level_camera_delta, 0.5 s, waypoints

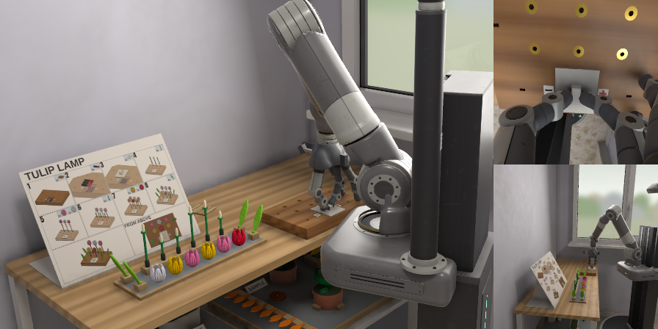R 185 749 1789, -2 100 0, 74 2 68, 8, tips 0 -16 175, 30 94 176, 0 15 177, -30 94 176. Base. Camera 1608, -2 33 94, 100 6 0

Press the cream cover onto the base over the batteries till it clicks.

R500507500500500500492t500513495i500500500m500480491r500500500 B500500500
